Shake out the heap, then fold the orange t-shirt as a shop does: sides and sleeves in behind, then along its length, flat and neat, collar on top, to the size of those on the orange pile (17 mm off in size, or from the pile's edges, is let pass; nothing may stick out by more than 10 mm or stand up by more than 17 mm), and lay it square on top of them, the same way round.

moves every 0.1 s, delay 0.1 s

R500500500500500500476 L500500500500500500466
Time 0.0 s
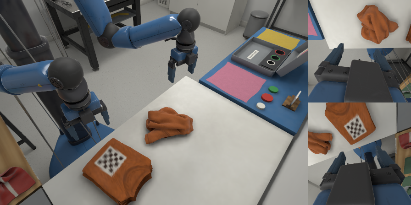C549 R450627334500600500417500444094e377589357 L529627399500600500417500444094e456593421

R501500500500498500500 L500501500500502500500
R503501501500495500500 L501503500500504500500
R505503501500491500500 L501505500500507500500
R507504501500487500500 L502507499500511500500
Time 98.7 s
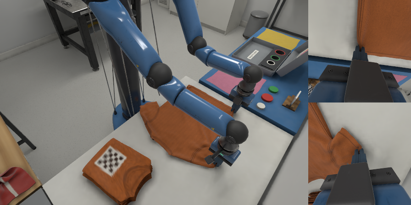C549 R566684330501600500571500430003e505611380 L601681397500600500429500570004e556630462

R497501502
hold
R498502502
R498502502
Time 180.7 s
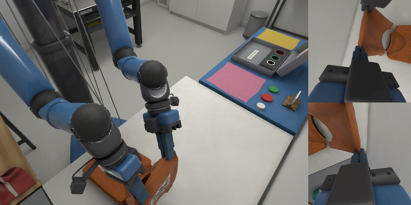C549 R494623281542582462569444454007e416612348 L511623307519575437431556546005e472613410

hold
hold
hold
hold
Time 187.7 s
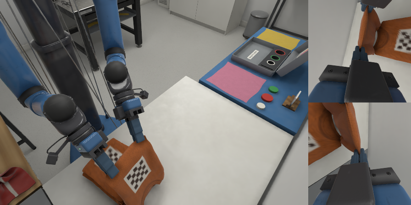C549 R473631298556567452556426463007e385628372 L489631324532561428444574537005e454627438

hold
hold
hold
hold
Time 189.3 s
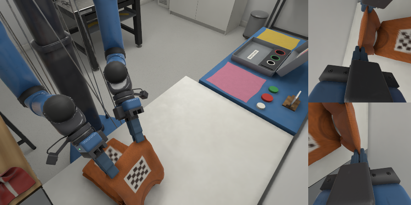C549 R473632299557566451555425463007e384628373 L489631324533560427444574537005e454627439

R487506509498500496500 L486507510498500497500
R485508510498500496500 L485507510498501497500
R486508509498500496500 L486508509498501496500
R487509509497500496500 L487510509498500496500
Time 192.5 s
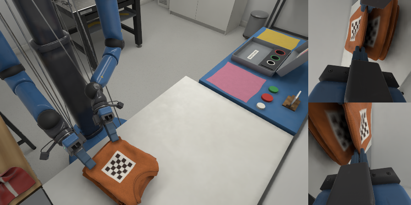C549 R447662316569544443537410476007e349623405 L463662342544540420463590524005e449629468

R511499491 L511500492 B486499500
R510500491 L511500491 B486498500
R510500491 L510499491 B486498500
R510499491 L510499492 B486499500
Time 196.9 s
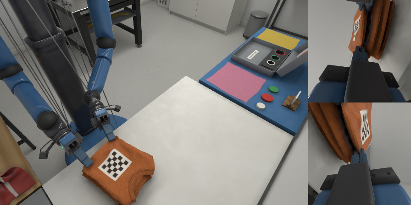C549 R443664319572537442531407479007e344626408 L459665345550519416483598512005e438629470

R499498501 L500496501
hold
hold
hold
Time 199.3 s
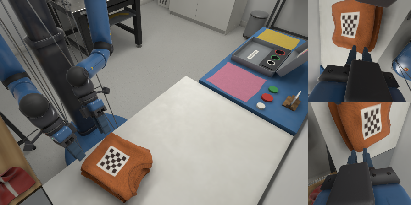C549 R436655322543584468570446453022e357629396 L453655349536580451433558546022e437628454

R506500496509499511500 L506500496513498510500
R507499496509499511500 L506499496513498510500
R507499495510500510500 L507499496513498510500
R508500495510500510500 L508500495513497510500
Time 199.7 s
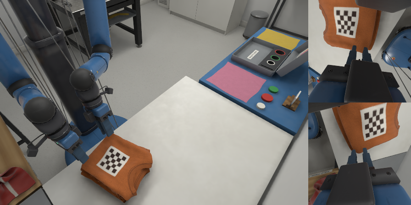C549 R439655321527595483579468447022e368629384 L456655347522593472423535554022e439625441

R508500495509499510500 L508500495512497510500
R506499497506499508500 L506499496509498507500
R504499498504499505500 L503499498506499504500
L501499500503500502500
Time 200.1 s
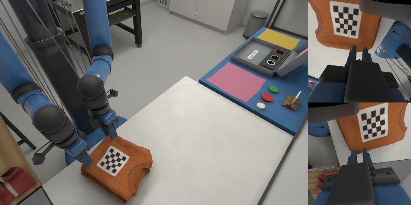C549 R442655319514599494582485445022e379626374 L459655345511599488418516555022e443620429

hold
hold
hold
hold
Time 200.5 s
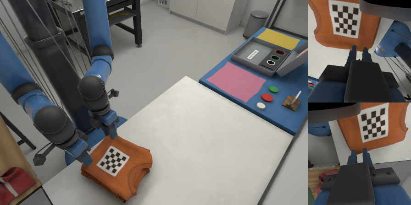C549 R442655319514599495583486445022e380626373 L459655345510599489418514555022e443620427

hold
R500500499 L500500499
R500500499 L500501499
hold
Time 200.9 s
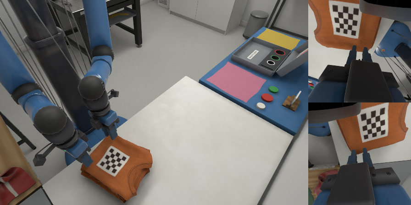C549 R442655318514599495583486445022e380626373 L460655345510599489418514555022e443619427

R500500500
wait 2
R501502500500499501500 L499502501501498501500
R502505501501498503500 L497505501502497502500
R502508501501496504500 L497508501503496503500
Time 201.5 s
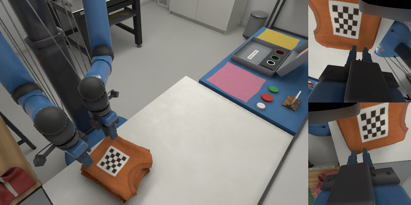C549 R442656318513599495583487446022e380625373 L459656345509599490417513554022e443619427

R502510500501495504500 L497510501503495503500
R502511500501496503500 L498511501502496503500
R502512500501498502500 L499512501502497502500
R501512500501499502500 L500512501
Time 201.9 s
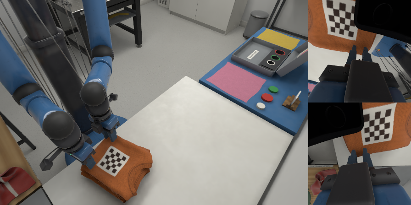C549 R443660318508600498587492451022e382625371 L458660345505600494413507550022e444619425

R500511500 L500511500500500501500
R500508500 L501508499
R500505500 L501505500
R499502500
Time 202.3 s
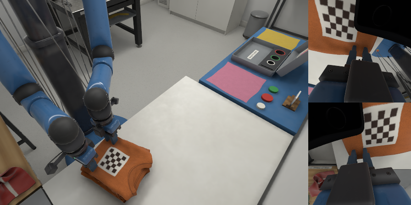C549 R444665318506600499587494451022e383625371 L458665345504600496413506549022e444619425

R498500501 L498501501
R497499502 L496500502
R496500502 L496500503
R495500503 L496500503
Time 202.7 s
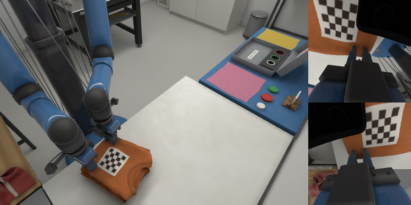C549 R443665318506600499587494451022e382625372 L458666345504600495413506549022e444619426

R495500503 L495500502
R496500503 L495499502
R496500502 L495499502
R497500502 L497500502
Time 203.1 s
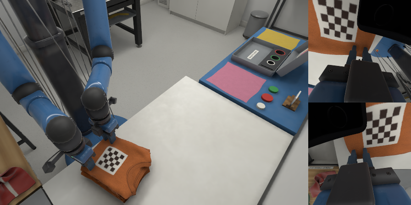C549 R441665320506600499587494451022e380626373 L456665346504600495413506549022e443620427

R498500501 L498500502
R499499501 L499500501
hold
hold
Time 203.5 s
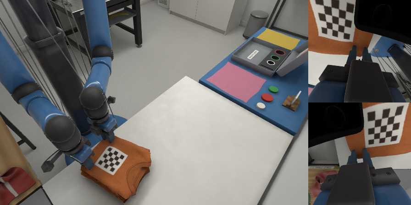C549 R440665320506600499587494451022e380626374 L455665347504600495413506549022e443620428

R500500500
hold
R500501500500500501500 L500501500501500501500
hold
R499501501501500501500 L499501501
R498502501501500501500 L498502501500500501500
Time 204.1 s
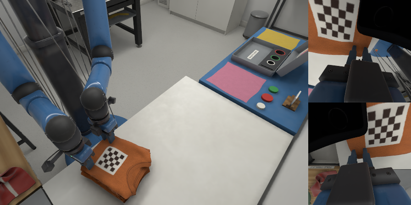C549 R440666320505600499587495451022e380626374 L455666347503600496413505549022e443620427

R497501501 L497501502
R497500502 L497500502
R497500502 L497500502
R497501502 L497501502
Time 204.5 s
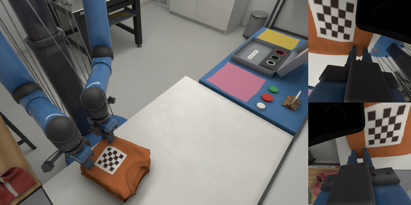C549 R439666320504600500587496451022e380626374 L454666347502600496413504549022e443620428

R497500501
R498500501 L498500501
hold
hold
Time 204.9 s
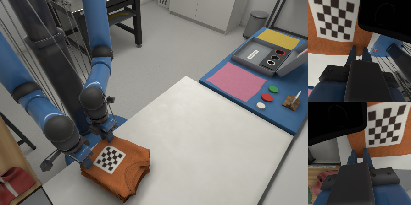C549 R438666321504600500587496451022e379626375 L453666348502600496413504549022e442620428

hold
R500494500 L500494500
R500488500 L501488500
R503483497 L504483499501500500500
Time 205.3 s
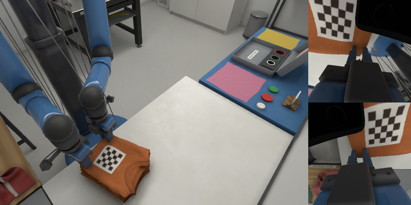C549 R438664321504600499587496451022e379626374 L453665348502600496413504549022e442620428

R506480494 L508480498
R512483491499500501500 L514483494
R518490488 L520489491501500500500
R521495486 L523496490
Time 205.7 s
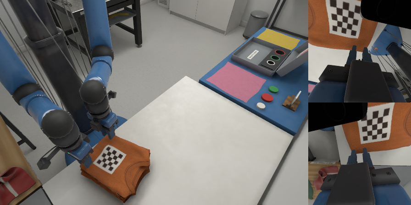C549 R442657318504600499587496451022e383624371 L457657346502600497413503549022e444618425

R521499485500500501500 L524500490
R519504486 L521504491501500500500
R517509488500500501500 L519509492
R510516493 L512516494500500500500
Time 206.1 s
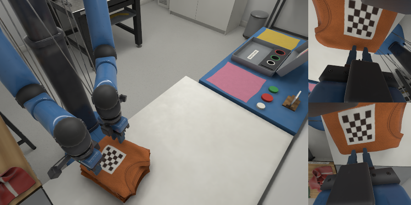C549 R451658312502600499587498451022e391620364 L467658342502600499413502549022e448615419

R504521498 L504521498
R500518501 L500517500
R499510501 L499510501
R500504500 L499505501
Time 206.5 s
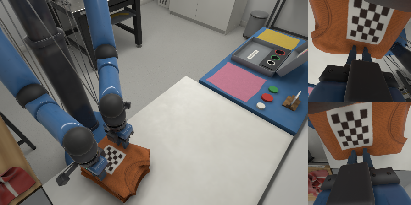C549 R453666311501600499587498451022e393619363 L470666341502600499413502549021e450614419

R500502500
hold
hold
hold
R500496500 L500496500500500501500
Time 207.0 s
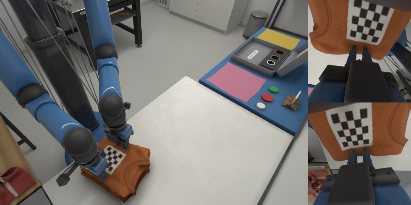C549 R453666311502600499587498451022e392620364 L470666341502600499413502549021e449614419

R500490500 L500490500499500501500
R502483499 L503484501497500501500
R504480498 L506481502496500502500
R509483495 L513484503495500503500
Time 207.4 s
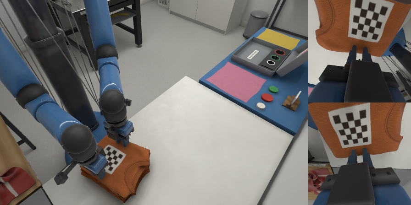C549 R453662310502600499587498451022e393619363 L470662341501600497413502549022e450615420

R513488493500500499500 L519489503495500502500
R516492492 L522494503495500502500
R516495491 L523496503496500502500
R517497490 L523499503496500502500
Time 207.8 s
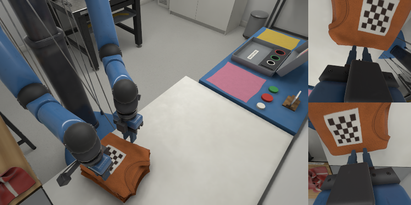C549 R458657308503600499587497451022e398616359 L477657342497599489413503549022e453616422

R517499490499500499500 L523502502496500502500
R516501490 L522506501496500502500
R515503491 L521509501496500501500
R512506493500500500500 L516514500496500501500
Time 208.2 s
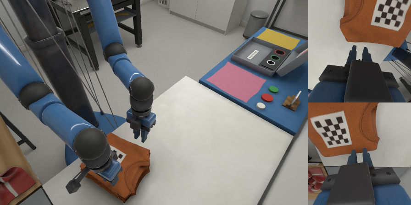C549 R466656303503600498587496451022e404611355 L488658343494598483413503548022e458616424

R509510495 L511518499496500502500
R505515497 L506521500
R502519499 L502521500498500501500
R500516500 L500515500
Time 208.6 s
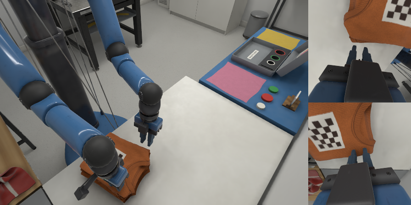C549 R470662301503600498587497451022e407608353 L493667343491597478413503548022e460616426

R499510500 L500509500
R499505500 L500504500
hold
hold
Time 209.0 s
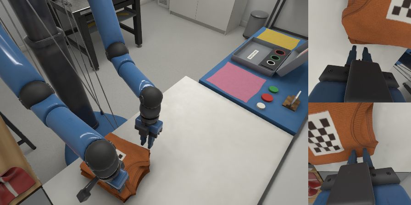C549 R470666301503600498587496451022e407608353 L493671343491597477412503548022e460616426

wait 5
L499499499
L499499498
L499499497
L499498496
L499498495
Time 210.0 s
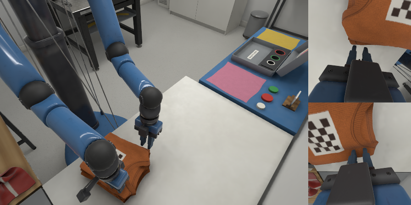C549 R470666301503600498587496451022e407608353 L493670342491597477412503548022e460616426

L498498496
L498497496
L498497496
L498497496
